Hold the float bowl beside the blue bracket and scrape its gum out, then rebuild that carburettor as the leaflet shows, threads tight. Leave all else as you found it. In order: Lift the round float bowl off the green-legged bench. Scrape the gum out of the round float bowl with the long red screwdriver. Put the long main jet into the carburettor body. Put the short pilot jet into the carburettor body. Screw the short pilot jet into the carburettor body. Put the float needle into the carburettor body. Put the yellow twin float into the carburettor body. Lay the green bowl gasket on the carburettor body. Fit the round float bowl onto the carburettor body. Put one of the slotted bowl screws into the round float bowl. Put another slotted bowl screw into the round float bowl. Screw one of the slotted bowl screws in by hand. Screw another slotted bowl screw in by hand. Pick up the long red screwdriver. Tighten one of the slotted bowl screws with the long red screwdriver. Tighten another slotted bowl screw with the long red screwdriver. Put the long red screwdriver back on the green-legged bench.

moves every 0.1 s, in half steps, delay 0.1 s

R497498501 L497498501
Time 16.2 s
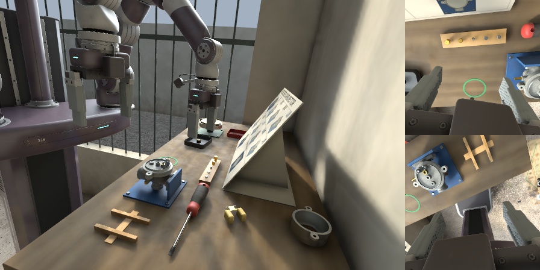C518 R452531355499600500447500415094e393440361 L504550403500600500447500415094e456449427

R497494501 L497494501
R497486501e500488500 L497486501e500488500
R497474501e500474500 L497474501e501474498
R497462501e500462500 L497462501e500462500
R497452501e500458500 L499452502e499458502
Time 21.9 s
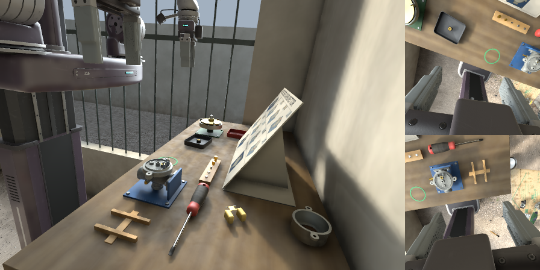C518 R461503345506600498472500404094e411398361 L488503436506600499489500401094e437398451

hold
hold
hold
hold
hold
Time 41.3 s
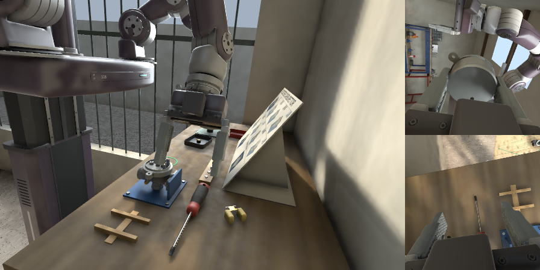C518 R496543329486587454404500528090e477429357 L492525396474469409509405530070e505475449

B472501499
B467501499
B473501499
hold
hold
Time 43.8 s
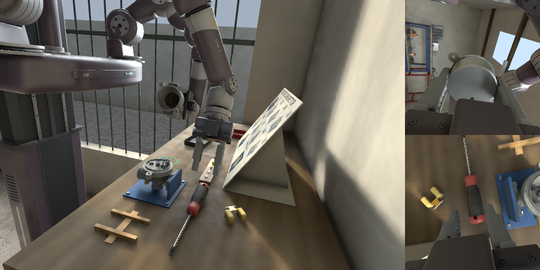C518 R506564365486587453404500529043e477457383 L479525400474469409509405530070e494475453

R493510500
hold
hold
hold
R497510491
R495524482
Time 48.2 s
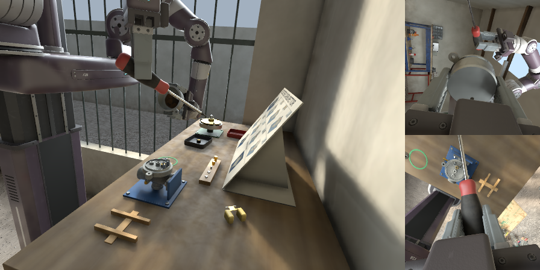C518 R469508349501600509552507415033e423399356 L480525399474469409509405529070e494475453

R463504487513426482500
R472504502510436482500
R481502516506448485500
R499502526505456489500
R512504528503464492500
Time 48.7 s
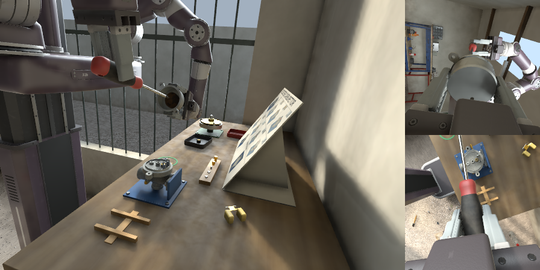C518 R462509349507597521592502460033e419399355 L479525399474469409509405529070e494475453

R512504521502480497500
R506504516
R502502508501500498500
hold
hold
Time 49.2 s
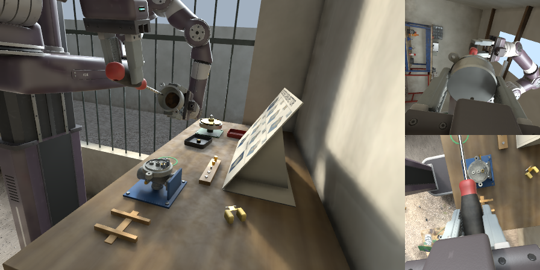C518 R465510353507597523596500473033e422400355 L480525399474469409509405529070e494475453

R497498501
hold
hold
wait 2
R496498502
hold
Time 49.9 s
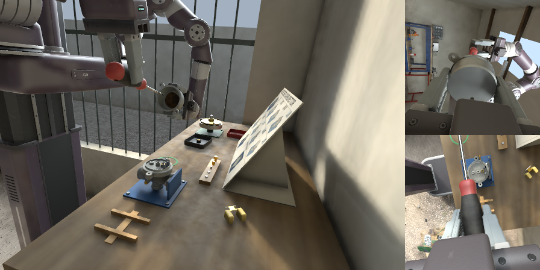C518 R464510353507597523596500473033e421400355 L479525399474469409509405529070e494475453

hold
hold
R510492524497500501500
R520486548494498501500
R519492557497498501500
R512500552
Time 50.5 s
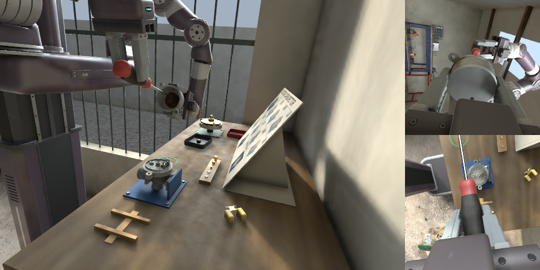C518 R467509358506598521596500473033e421400358 L480525399474469409509405529070e494475453

R509506540
R505506528
R502504518
R501502513
R499502509
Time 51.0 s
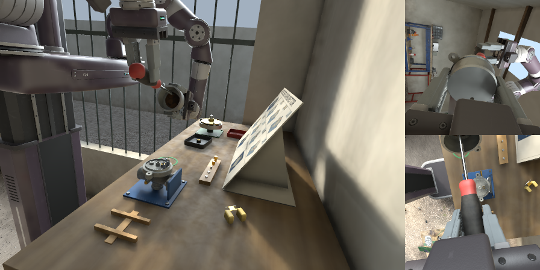C518 R470510368506598521596500473033e424400361 L480525400474469409509405530070e494476454

hold
hold
hold
R484500506
R475498505
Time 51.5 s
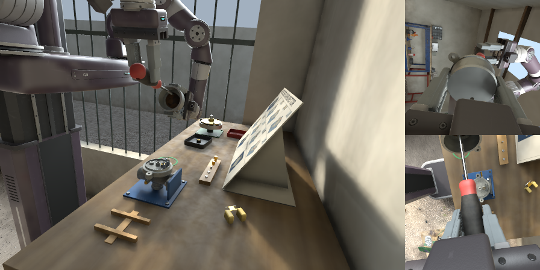C518 R469510368507598520596499472033e423400361 L480525400474469409509405530070e494476454

R489500502
R515502496
R532502493
R535502492
R506502499
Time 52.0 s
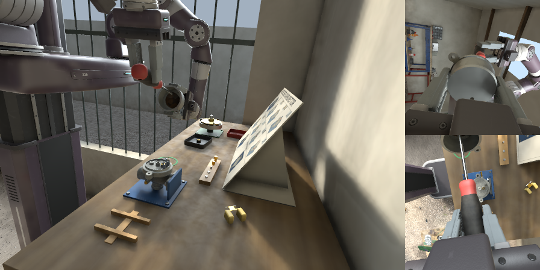C518 R472511367504598521597501475033e427401360 L480525400474469409509405530070e494476454

R474500506
R455500512
R455502512
R489502505
R526502494
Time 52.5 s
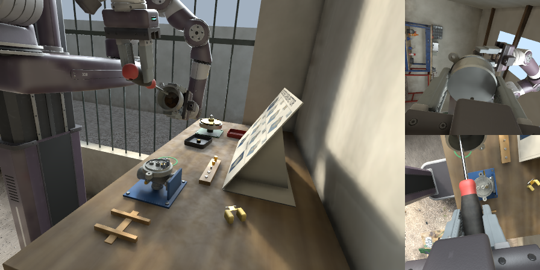C518 R466511368507598521596499472033e422400361 L479525400473469409509405530070e494475453

R544504489
R542502488
R508500498
R470500508
R448500515
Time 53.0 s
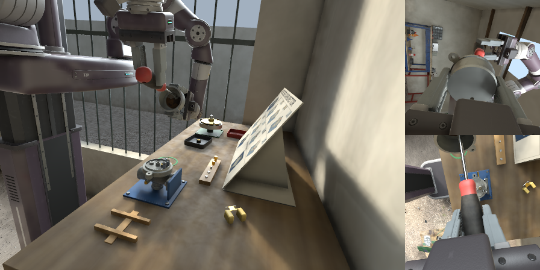C518 R471512367507598521596499472033e425401360 L480525400474469409509405530070e494475454

R451500515
R489502505
R527504492
R548504487
R545502488
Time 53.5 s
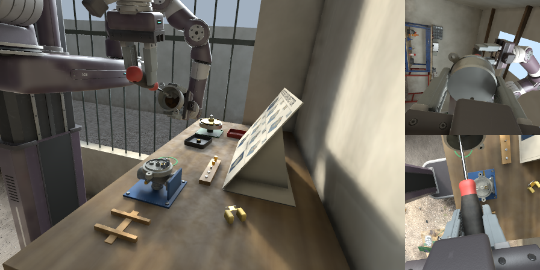C518 R471512367504598522597501475033e427401360 L480525400474469409509405530070e494475453

R508502498
R466500510
R445500516
R448500515
R488502504
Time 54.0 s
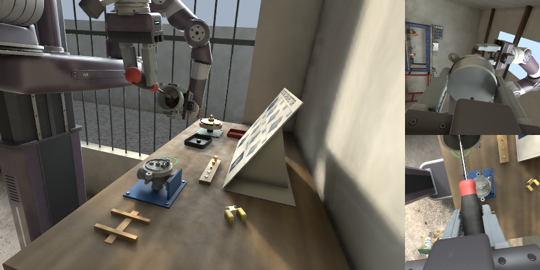C518 R466512368508598520596498472033e422400361 L479525400473469409509405530070e494475453

R529504493
R551504487
R548502487
R508500498
R466500510
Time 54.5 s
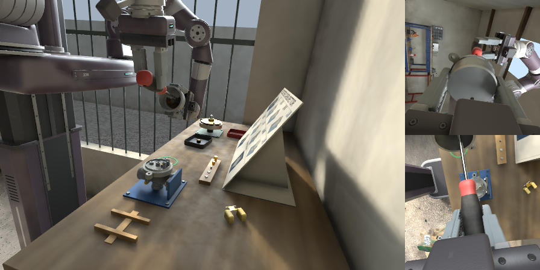C518 R474513365504598521597501475033e429402359 L480526400474469408509405530070e494475454

R443500516
R445500516
R487502505
R529504493
R554504486
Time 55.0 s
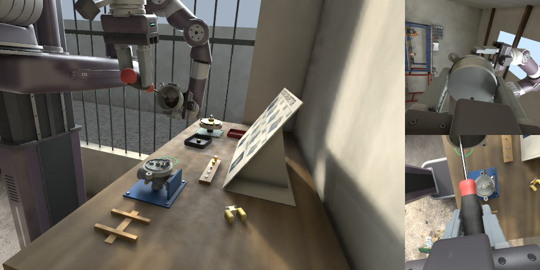C518 R467513367505598522597501474033e425401360 L480525400474469409509405530070e494475454

R554502486
R510500500
R464500509
R440500517
R445500516
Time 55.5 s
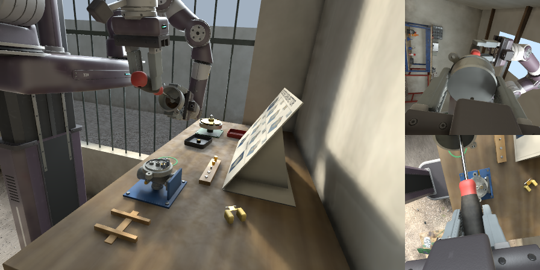C518 R468514367508598520596499472033e424401360 L479525400474469409509405530070e494475454

R487502505
R526504494
R529504493
R514500497
R502498501
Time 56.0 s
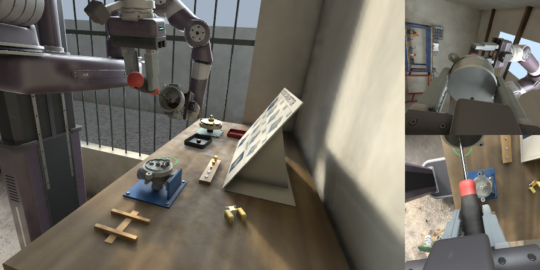C518 R469515366504598522597501475033e427402360 L480526400474469409509405529070e494475453

hold
R503500499
R525500493
R540502489
R509502497
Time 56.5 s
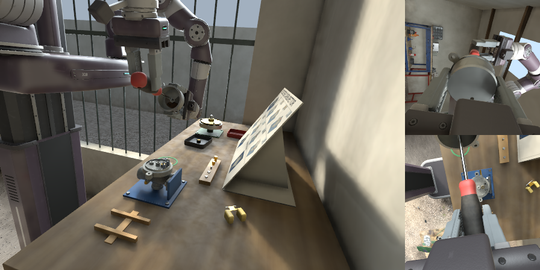C518 R472514365505598521597501475033e428402359 L480525400474469408509405530070e494475453

R470500508
R444498514
R441500515
R485502504
R530502492
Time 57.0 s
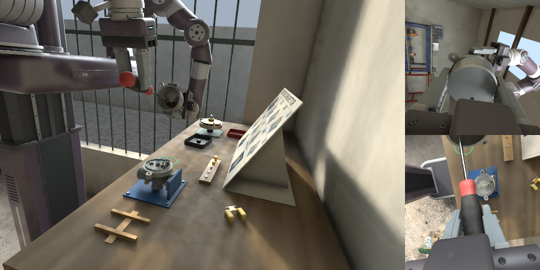C518 R465515367506598521596499473033e424401360 L479525400473469409509405530070e494475453

R555502484
R551502487
R509500497
R467500509
R444498514
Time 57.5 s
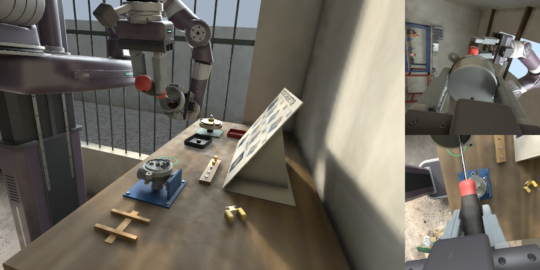C518 R472516365506598521596500473033e430403359 L480525400474469409509405529070e494475453

R446500514
R488502504
R529502493
R551502487
R548502487
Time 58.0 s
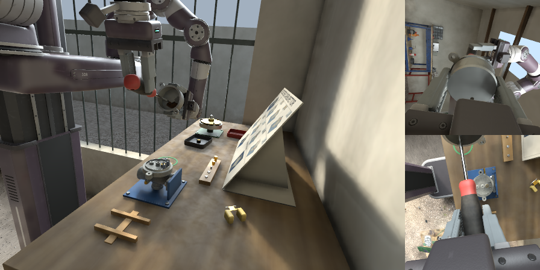C518 R470516365504598521597501475033e429403359 L480525400474469408509405529070e494475453

R509500497
R470500508
R448500515
R449500513
R488500504
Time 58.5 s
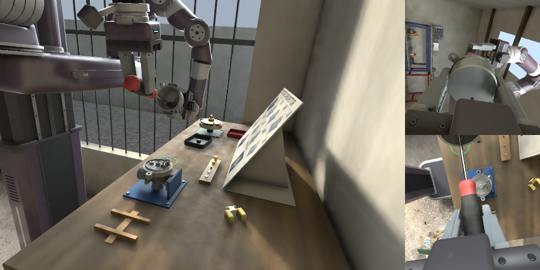C518 R465516367507598521596499472033e425402360 L479525400473469409509405529070e494475453

R527502492
R548504487
R545502488
R509500497
R473500508
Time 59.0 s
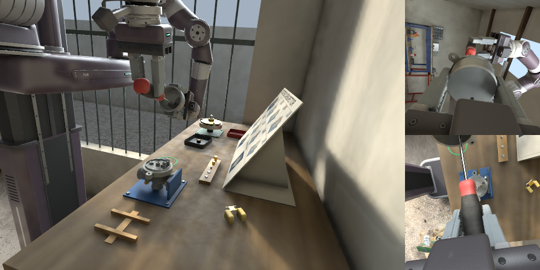C518 R473517364505598521596501474033e431404358 L480526400474469408509405529070e494475453

R452498513
R452500513
R488502504
R523502494
R542502488
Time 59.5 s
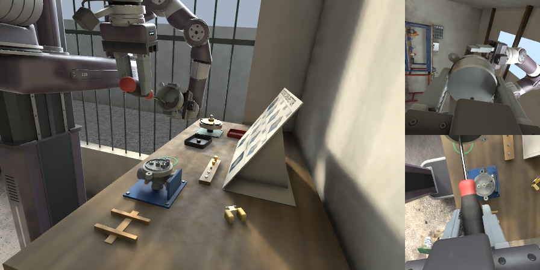C518 R467517366505598522597501474033e428403359 L479525400474469408509405529070e494475453

R541502490
R509500497
R477500506
R459500510
R459500510
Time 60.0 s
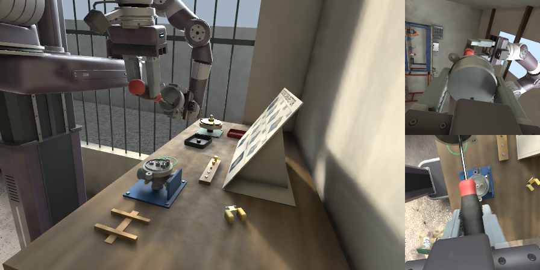C518 R468518365507598521596499472033e428403359 L479525400474469409509405529070e494475453

R476498500
R489494488
R491486474
R485480465
R481478465
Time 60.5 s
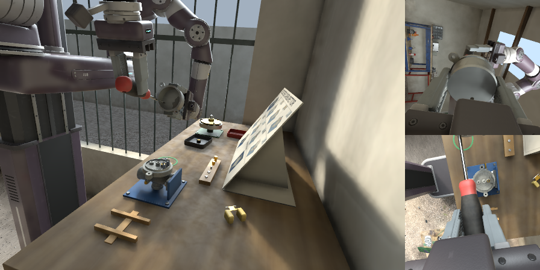C518 R464516361506597522596500473033e423402358 L480525399474469409509405530070e494475453

R481478467
R488486482
R496496495
hold
hold
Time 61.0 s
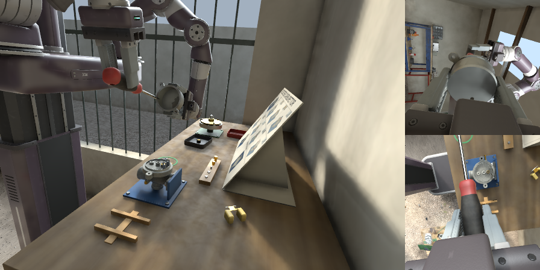C518 R461513357506598521596500473033e420401357 L480525399474469409509405529070e494475453

R523490506503500499500
R544482514
R537492528
R519504540502500497500
R508506535
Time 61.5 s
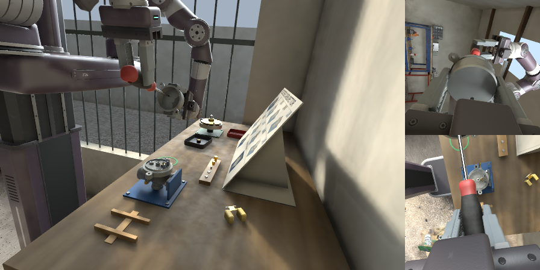C518 R469512362506597522596500473033e424402358 L480525399474469409509405529070e494475453

R503504524
R501504516
R500502510
hold
R498498503
